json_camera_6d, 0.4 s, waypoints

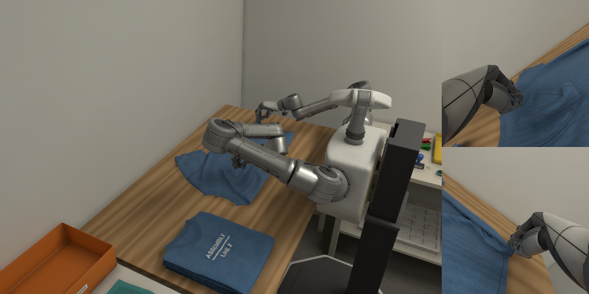R 221 -157 2131, -36 68 64, -82 -56 13, 0, tips 20 55 131, 27 59 136, 7 59 136, -11 52 131. L 83 79 1691, -33 69 64, 83 54 -15, 0, tips 18 -45 134, 25 -55 136, 6 -54 135, -11 -55 132. Base. Camera 1073, -1 -84 -54
{"right": {"position": [0.221, -0.157, 2.131], "rotation": [-0.440, 0.479, -0.760, -0.822, -0.556, 0.126], "gripper": 0.000, "thumb": [0.020, 0.055, 0.131], "index": [0.027, 0.059, 0.136], "middle": [0.007, 0.059, 0.136], "ring": [-0.011, 0.052, 0.131]}, "left": {"position": [0.083, 0.079, 1.691], "rotation": [0.445, -0.479, 0.757, 0.831, 0.537, -0.148], "gripper": 0.000, "thumb": [0.018, -0.045, 0.134], "index": [0.025, -0.055, 0.136], "middle": [0.006, -0.054, 0.135], "ring": [-0.011, -0.055, 0.132]}, "base": [0.000, 0.000, 0.000]}

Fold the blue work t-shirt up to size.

{"right": {"position": [0.220, -0.158, 2.131], "rotation": [-0.440, 0.481, -0.758, -0.823, -0.553, 0.127], "gripper": 0.000, "thumb": [0.023, 0.083, 0.113], "index": [0.020, 0.034, 0.123], "middle": [0.006, 0.045, 0.129], "ring": [-0.011, 0.053, 0.131]}, "left": {"position": [0.079, 0.076, 1.692], "rotation": [0.445, -0.480, 0.756, 0.833, 0.532, -0.153], "gripper": 0.000, "thumb": [0.018, -0.045, 0.134], "index": [0.025, -0.054, 0.135], "middle": [0.006, -0.055, 0.135], "ring": [-0.011, -0.057, 0.132]}, "base": [0.000, 0.000, 0.000]}
